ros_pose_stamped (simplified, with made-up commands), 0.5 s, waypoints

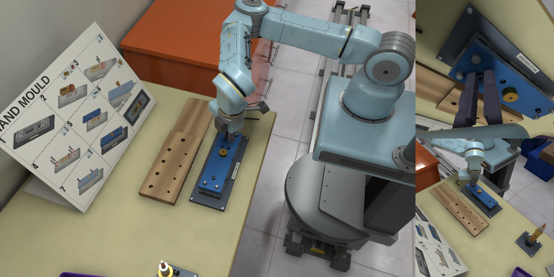R 420 296 803, 0 1 -100, -79 61 0, 9. Camera 289 852 1520, 21 -58 -79, -95 -33 -1
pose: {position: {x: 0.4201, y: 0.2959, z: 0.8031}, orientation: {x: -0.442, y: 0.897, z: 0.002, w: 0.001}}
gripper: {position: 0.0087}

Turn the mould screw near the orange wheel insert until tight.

pose: {position: {x: 0.4240, y: 0.2966, z: 0.8040}, orientation: {x: 0.047, y: 0.999, z: 0.002, w: 0.002}}
gripper: {position: 0.0000}
